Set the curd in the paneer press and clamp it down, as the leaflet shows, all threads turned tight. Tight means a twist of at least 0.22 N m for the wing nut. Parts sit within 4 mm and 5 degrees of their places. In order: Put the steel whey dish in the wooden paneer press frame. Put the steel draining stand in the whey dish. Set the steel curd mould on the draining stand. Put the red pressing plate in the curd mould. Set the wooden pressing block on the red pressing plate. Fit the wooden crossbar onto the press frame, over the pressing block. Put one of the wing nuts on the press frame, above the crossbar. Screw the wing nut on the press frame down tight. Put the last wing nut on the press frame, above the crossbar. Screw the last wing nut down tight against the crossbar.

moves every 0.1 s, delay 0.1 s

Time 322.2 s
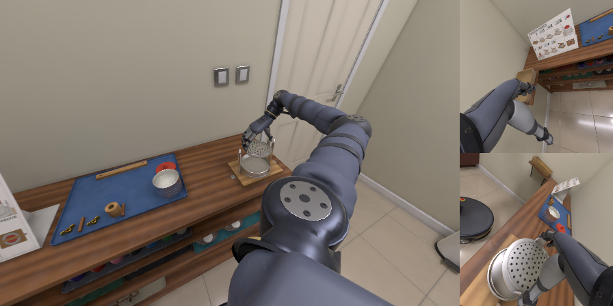C539 R535610399500600500410500456096t516475617i521619616m504618620r488611619l472609599e581557341 L385554164500600500585500448096t515512623i521394624m504394625r487393622l472396602e460539103 E441539

R500530500
R501526499
R501523499
R500520500
R499517500
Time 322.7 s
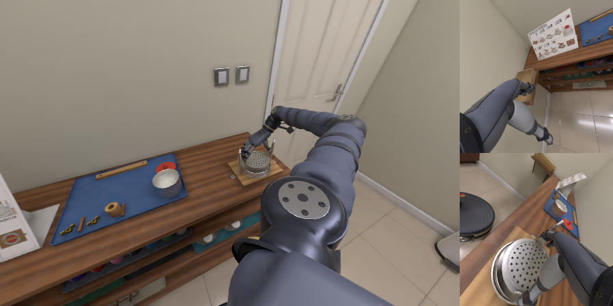C539 R535627399500600500410500456096t516475617i521619616m504618620r488611619l472609599e579558342 L385554164500600500585500448096t515512623i521394624m504394625r487393622l472396602e460539103 E441539

R500514500
R501511500
R500508500
R499504499
R500502499
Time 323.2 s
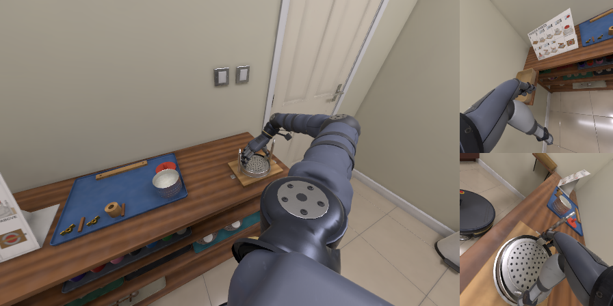C539 R535634399500600500410500456096t516475617i521619616m504618620r488611619l472609599e577558344 L385554164500600500585500448096t515512623i521394624m504394625r487393622l472396602e460539103 E441539

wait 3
Rt498502501i500493503m500493502
Rt499500500i500500501m500500501
Rt502498499i500501499m500501499r500502499l500502499
Rt505497498i500502498m500502498r500503498l500503498
Rt501496497i500502497m500503497r500505497l500504497
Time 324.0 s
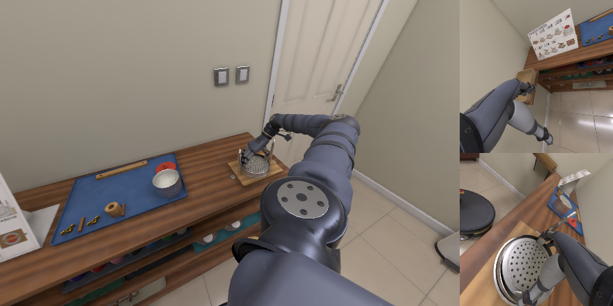C539 R535635399500600500410500456096t517474616i521621615m504620619r488612618l472610598e577558344 L385554164500600500585500448096t515512623i521394624m504394625r487393622l472396602e460539104 E441539

R500501500t497496496i500505495m500505494r500510493l500507494
Rt496497496l499508493
Rt498499499i500501500m500502497r500507495l499507494
R500496500i500498502
R500491500t500501501m500499500
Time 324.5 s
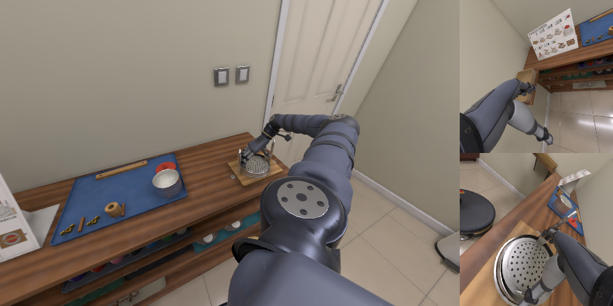C539 R535635399500600500410500456096t515469612i522626611m504625613r488623611l471620589e577558344 L385554164500600500585500448096t515512623i521394624m504394625r487393622l472396602e460539103 E441539

R500483500
R500473500
R500463500
R499455500e509501493
R496452499500502500500
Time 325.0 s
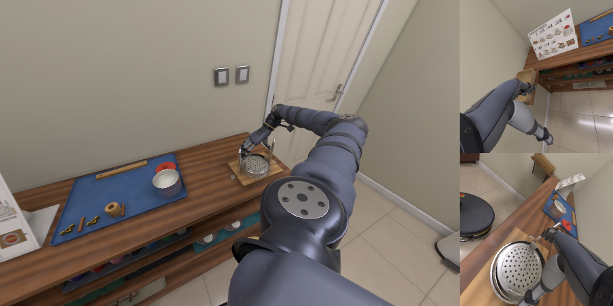C539 R535620399500600500410500456096t515470612i521624612m504624613r488624610l471620590e580557342 L385554164500600500585500448096t515512623i521394624m504394625r487393622l472396602e460539103 E441539

R491452497500506500500
R480458493500509500500
R467469489500510500500
R457483486500511500500
R452496485499513500500
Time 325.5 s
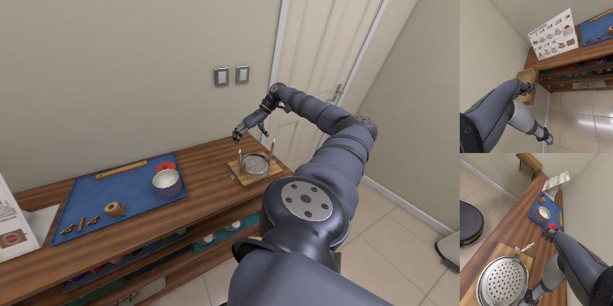C539 R523599395500600501405500469096t515470612i521624612m504624613r488624610l471620590e583557339 L385554164500600500585500448096t515512623i521394624m504394625r487393622l472396602e460539104 E441539

R451504485499514501500
R452507484500514501500
R452509484500514501500
R452510484500514501500
R452511484500515500500
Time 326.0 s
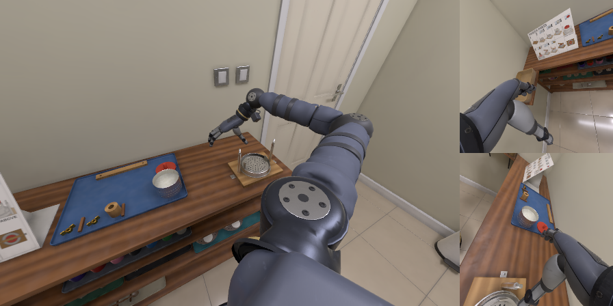C539 R497602387500600500400500495096t515470612i521624612m504624613r488624610l471620590e581556340 L385554164500600500585500448096t515512623i521394624m504394625r487393622l472396602e460539103 E441539

R452511484500515500500
R452512484500515501500
R453513484500515501500
R453514484500515501500
R453515484500515501500
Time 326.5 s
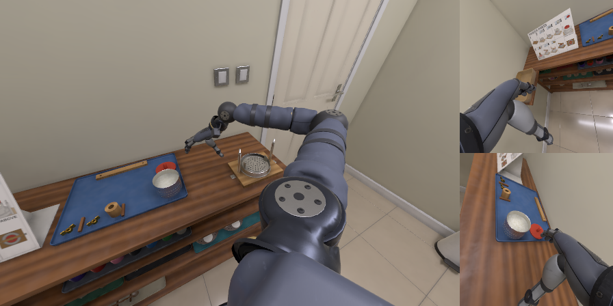C539 R471608378501600500403501523096t515470612i521624612m504624613r488624610l471620590e571557348 L385554164500600500585500448096t515512623i521394624m504394625r487393622l472396602e460539103 E441539

R453516485500514500500
R453515485500513500500
R455515485500512501500e457507516
R457515486500511501500e456508512
R461512488501510500500e458510509
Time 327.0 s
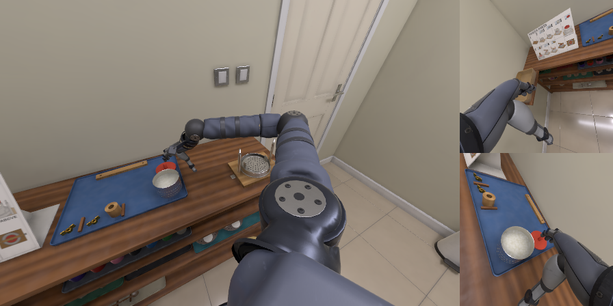C539 R445617370500600500411500546096t515470612i521624612m504624613r488624610l471620590e550562358 L385554164500600500585500448096t515512623i521394624m504394625r487393622l472396602e460539103 E441539

R468511489500508500500e464509506
R475508492500505501500
R483505494500503500500
R490503496500502500500
R495502498
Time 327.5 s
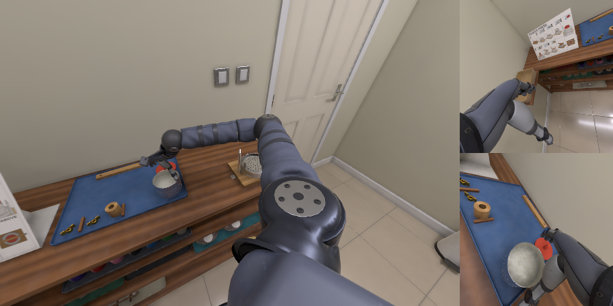C539 R431622365501600500417501555096t515470612i521624612m504624613r488624610l471620590e532566361 L385554164500600500585500448096t515512623i521394624m504394625r487393622l472396602e460539103 E441539

hold
hold
hold
R500504500t500503502r500496503l501497503
R500509501t500504502i499498501m500499500
R500514501t500503502i500497503m500497503r500497502
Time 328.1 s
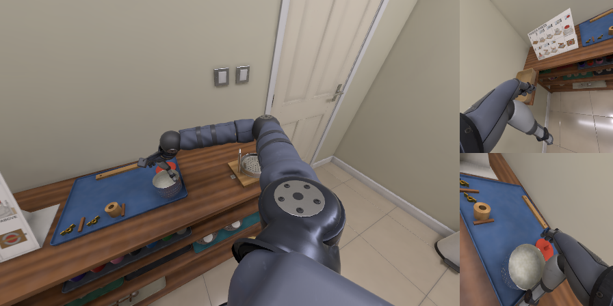C539 R430623365500600500417500556096t515470613i521624612m504624613r488623611l471619590e530567362 L385554164500600500585500448096t515512623i521394624m504394625r487393622l472396602e460539103 E441539

R500518501501501500500i500499501m500500501
R501518500t500506503i500497502m500499501
R500514500500500500500t501500500i500498501
R500511500t500502501i500495502m500497501
R500508500t500498499i500499501m500498502
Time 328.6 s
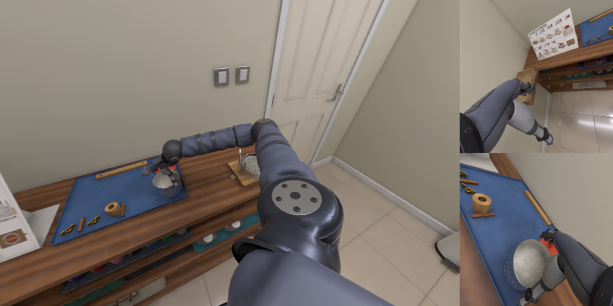C539 R430631365500600500417500556096t515476616i521620615m504622615r488620613l472617593e530570361 L385554164500600500585500448096t515512623i521394624m504394625r487393622l472396602e460539103 E441539

R500505500t500502501i500499501m500499501
Rt500499499i500502500m500499501
R500501500
hold
hold
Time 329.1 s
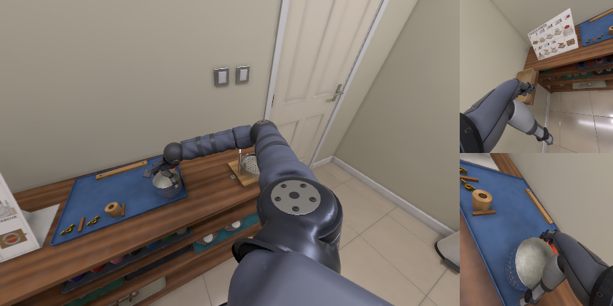C539 R430634365500600500417500556096t515475615i521620616m504620617r488620613l472617593e529571361 L385554164500600500585500448096t515512623i521394624m504394625r487393622l472396602e460539103 E441539

Rt500499500
Rt500502502i500494504m500496503r500497503l500495504
Rt500504503i500493504r500496503
Ri500493504m500495503r500496503l500495504
Rt500503502i500493504m500495503r499495503l500495504
Rt500502501m500495503r499495503l500495504
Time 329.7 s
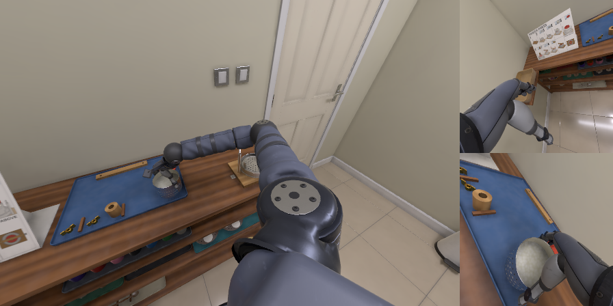C539 R430634365500600500417500556096t515478618i521613620m504615620r488616616l472611597e529571361 L385554164500600500585500448096t515512623i521394624m504394625r487393622l472396602e460539103 E441539

Rt500503502i500500499m500496503r500495503l500495504
Rt500503502i500501499m500496503r500495503l500494504
Rm500495503r500496503l500494503
Rt500506503m499495502r500495502l500496503
Rt500506503m499494501r500495501l500499501
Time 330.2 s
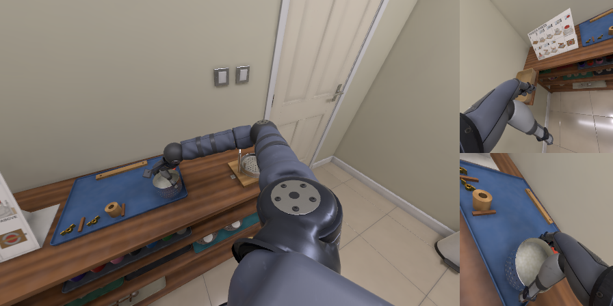C539 R430634365500600500417500556096t515482620i521613620m504609625r487609621l472602603e529571361 L385554164500600500585500448096t515512623i521394624m504394625r487393622l472396602e460539103 E441539

Rt500512503i500494502m500496500l500502499
Rt500525505i499487504m500492501
Rt500535504i499482505m501488501r500495501
R500499500m501486502
R500498500i499484505m501485502r501492502l499501499
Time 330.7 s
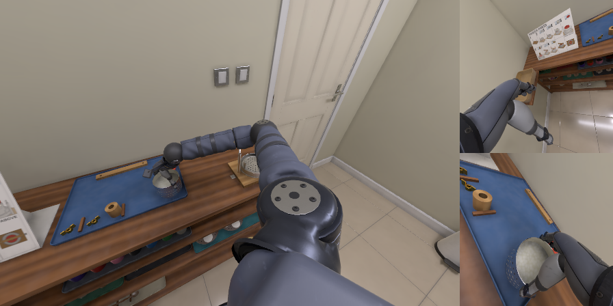C539 R430634365500600500417500556096t516489622i521610621m504609624r487605621l473601604e529571361 L385554164500600500585500448096t515512623i521394624m504394625r487393622l472396602e460539103 E441539

R500497501t499528503i499483505m501484502
R499495501t498528503
R499491500
R500487499
R504480500
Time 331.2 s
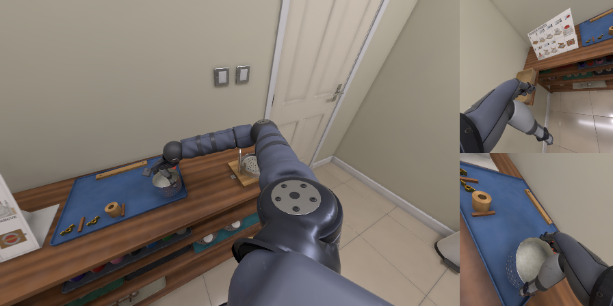C539 R430632365500600500417500556096t517489623i521611621m503610625r487605621l473599605e530570361 L385554164500600500585500448096t515512623i521394624m504394625r487393622l472396602e460539103 E441539

R508473502500501500500t496528503r501492502
R516468505500503500500
R524467507500505500500
R533467510501507500500
R539467512500508500500
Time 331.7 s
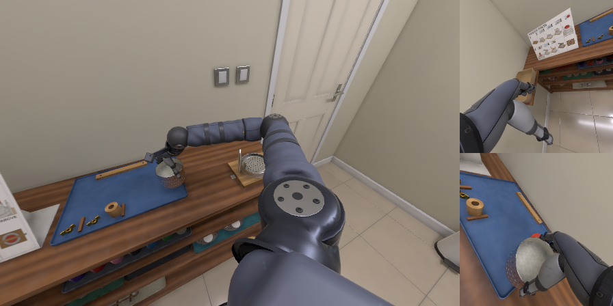C539 R438617368500600500420500561096t516488623i521611621m504610625r487606622l473599605e537566361 L385554164500600500585500448096t515512623i521394624m504394625r487393622l472396602e460539103 E441539

R542468513500508500500t495528503m502483502r501493502
R542469513500509500500
R543469514500510500500
R543469514500510500500
R543469513500511499500
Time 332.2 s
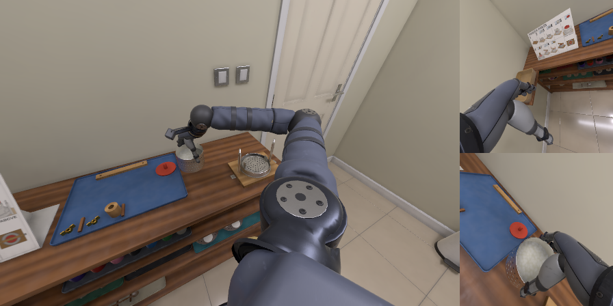C539 R461601375500600500432500574096t514488623i522611621m504610625r487606622l473599605e557559356 L385554164500600500585500448096t515512623i521394624m504394625r487393622l472396602e460539103 E441539

R543470513500511499500
R544473514500511500500
R546476515500511500500e529499482
R548480516500511500500e529503480
R549485516500511500500
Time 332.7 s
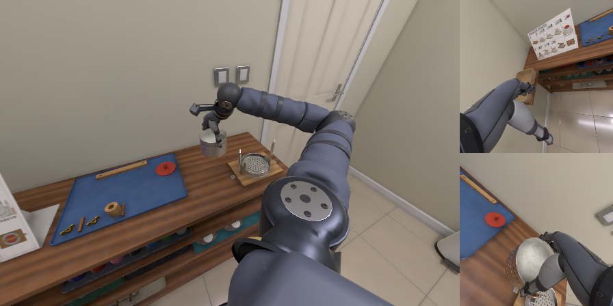C539 R486587383500600500449500586096t514488623i522611621m504610625r487606622l473599605e575556346 L385554164500600500585500448096t515512623i521394624m504394625r487393622l472396602e460539103 E441539

R550490516500511499500
R550494516501511499500t497527503m502482502
R550497516501510499500
R550500515500510500500
R549507515500509500500e519504476
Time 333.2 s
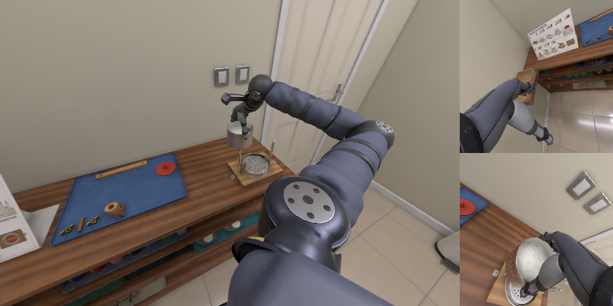C539 R516585393500600500470500595096t514488623i522611621m504610625r487606622l473600605e591557329 L385554164500600500585500448096t515512623i521394624m504394625r487393622l472396602e460539103 E441539

R545516514500508499500
R534527511500507499500
R523535507501506500500
R512536503t498526503i497482505
R504532500e503503496
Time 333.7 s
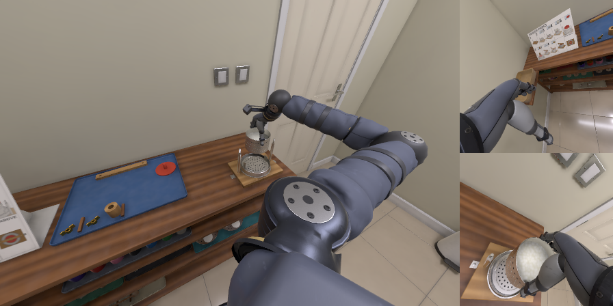C539 R533599398500600500481500598096t514488623i522611621m504610625r487606622l473600605e597558321 L385554164500600500585500448096t515512623i521394624m504394625r487393622l472396602e460539103 E441539

R500526499e501504500
R500519499e500502501
R500512499e500501501
R500506499
R500502499
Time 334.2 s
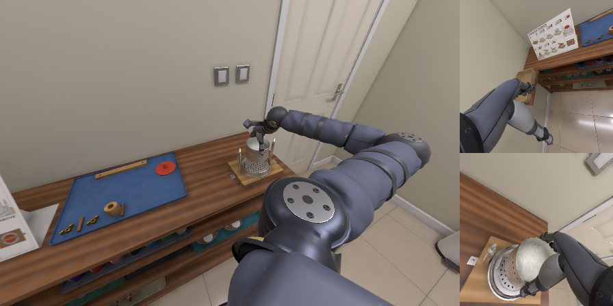C539 R533611398500600500481500598096t515488623i521611621m504610625r487606622l473600605e598558319 L385553164500600500585500448096t515512623i521394624m504394625r487393622l472396602e459539103 E441539

hold
hold
R499498499
Rt498525503i498481505m502481502r502492502
hold
hold
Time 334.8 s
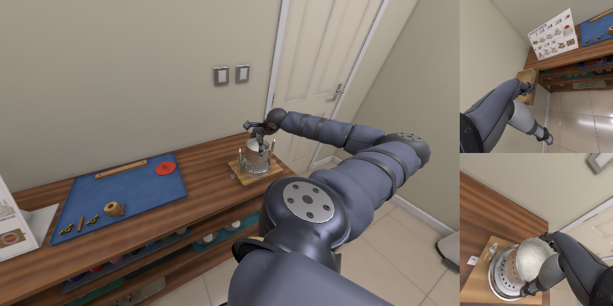C539 R533611398500600500481500598096t515488623i521611621m504610625r487606622l472600604e598558319 L385553164500600500585500448096t515512623i521394624m504394625r487393622l472396602e459539103 E441539

hold
R500497499
R500496499
Rt496524503
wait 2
R501500499
R502502499
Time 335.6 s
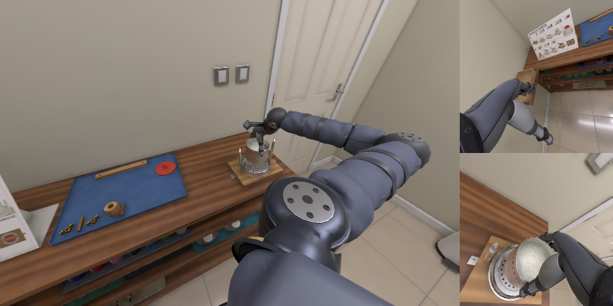C539 R533611398500600500481500598096t515488623i521610621m504610625r487606622l472601604e598558319 L385553164500600500585500448096t515512623i521394624m504394625r487393622l472396602e459539103 E441539

R502504499
R501506499
R500510499
R499514499
R499514499
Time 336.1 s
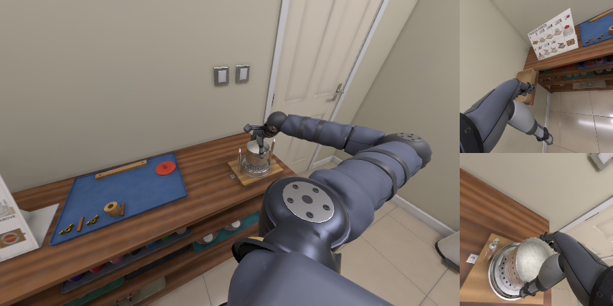C539 R534615398500600500481500598096t515488623i521610621m504610625r487606622l472601604e598558319 L385553164500600500585500448096t515512623i521394624m504394625r487393622l472396602e459539103 E441539

R500512499
R500509499
R500506499
R499502499500500500500
R500500499
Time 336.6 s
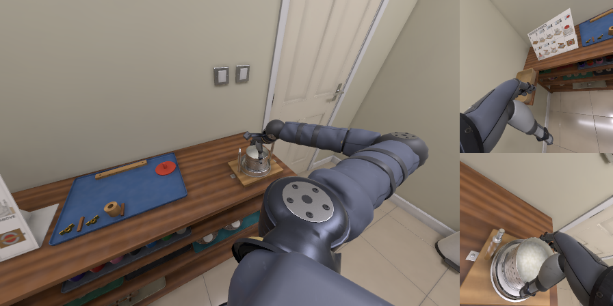C539 R534623398500600500481500598096t515487623i521610621m504610625r487606622l472601604e597558320 L385553164500600500585500448096t515512623i521394624m504394625r487393622l472396602e459539103 E441539

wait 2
R500498499
hold
R499499499t496517503i498486504m501486502r501494501
Rt499506502i499495502m500495501r500498500l500501500
Rt500499500i500501500m500501500r500501500
